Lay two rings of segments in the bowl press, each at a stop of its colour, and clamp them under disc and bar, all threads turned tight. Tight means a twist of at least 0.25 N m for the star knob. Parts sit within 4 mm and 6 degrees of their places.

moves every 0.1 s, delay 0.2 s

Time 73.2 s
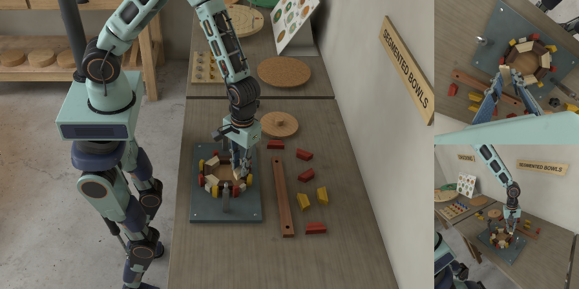C543 R518730467500600499428500569023e478593509

R500506500
R500502500
hold
hold
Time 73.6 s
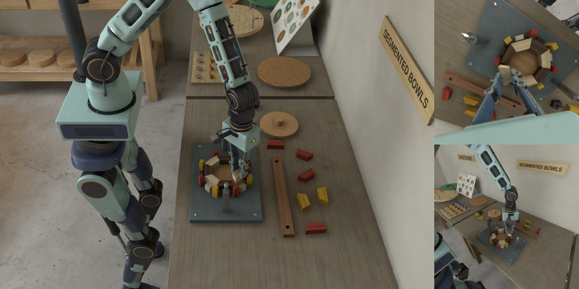C543 R518735469500600500429500570023e480595508

R500500500
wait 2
R499505499
R499510498
R499512499
R499512501
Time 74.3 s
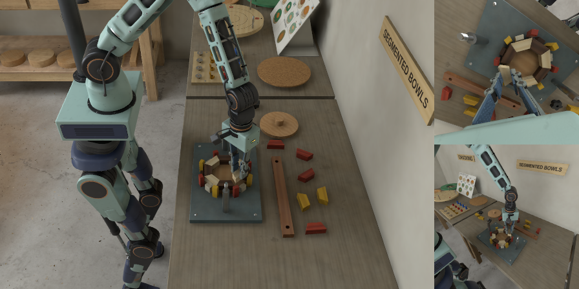C543 R517735469500600500429500570023e481595507

R499512501
R499511500
R500508500
R500505500
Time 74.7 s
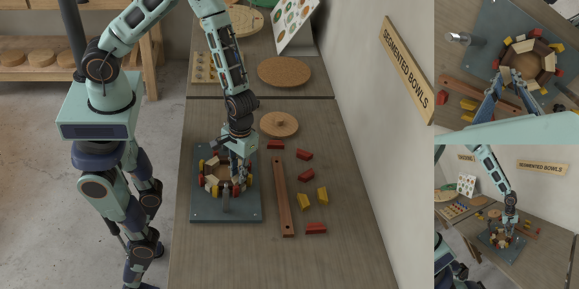C543 R517741469500600500429500570023e484598506

hold
hold
R500501499500500500516
hold
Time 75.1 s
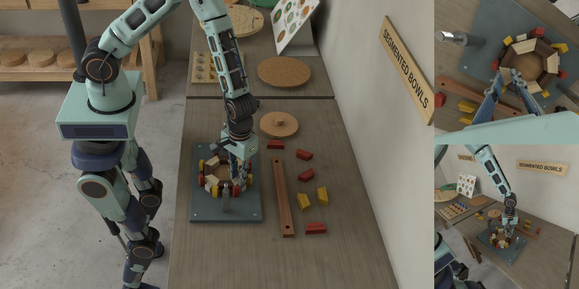C543 R517743469500600500428500570023e485599505

hold
hold
hold
hold
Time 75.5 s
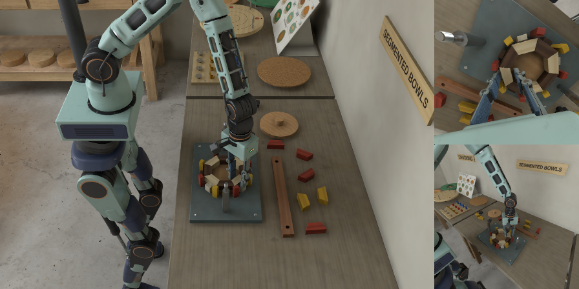C543 R517743468500600500428500570039e485600505

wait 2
R500492500
R501484500500500500503
R506480500500499500500
R513481499500497500500
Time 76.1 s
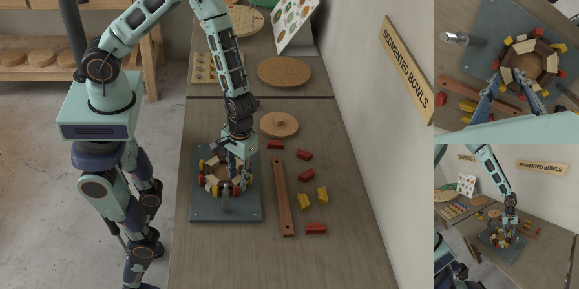C543 R517741468500600500429500570039e484599505

R528486496500492500500
R542490495500487500500
R549495494500484500500
R553498494500482500500
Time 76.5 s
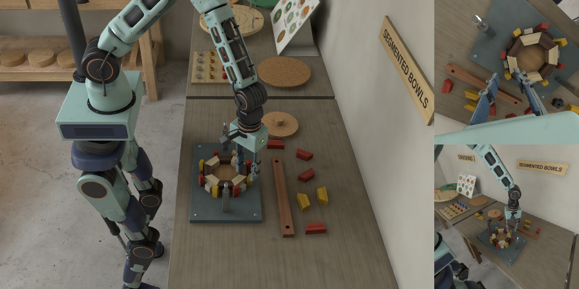C543 R528733467500600500421500561042e484599507

R554500493499482500500
R554501493499482499500
R553502494500481499500
R554503493500481499500
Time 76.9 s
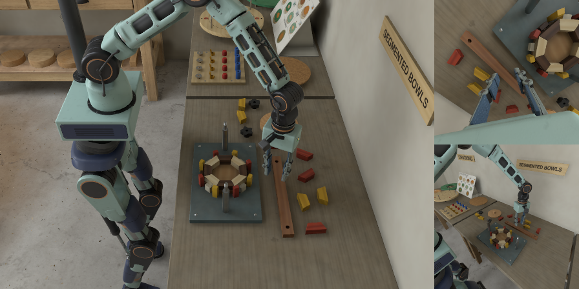C543 R549733465499600499409499541042e491607506

R554506493500482499500
R552508494500483498500
R545511494500486498500
R535513495500490499500
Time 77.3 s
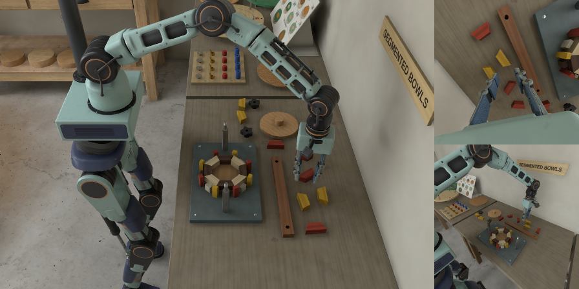C543 R572735463499600500401499514042e501624499

R521516497
R509517499500499498500
R503512500
R501506500
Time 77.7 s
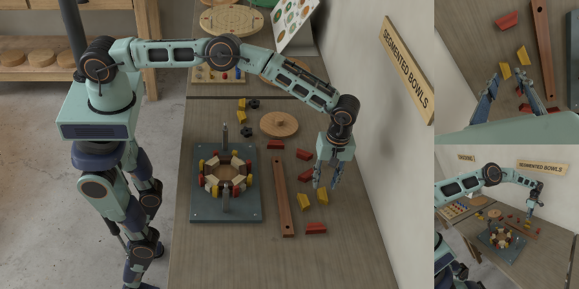C543 R584741461499600500400499502042e506645492

R501502500
R500501500
hold
hold
